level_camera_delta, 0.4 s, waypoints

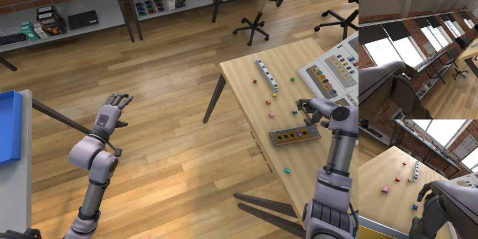R 542 632 267, -2 100 0, -4 0 100, 23, tips 15 20 108, 23 72 110, 5 44 74, -11 40 65, -27 38 59. L -212 575 260, 22 77 59, -20 63 -75, 96, tips 15 12 123, 26 -105 124, 5 -106 125, -16 -106 122, -40 -102 103. Base. Camera 683, 0 93 36, 100 0 0

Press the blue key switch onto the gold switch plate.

R507524536500499498499t500500500i500500500m500500500r500500500l500500500 L500500500500500500500i500500500m500500500
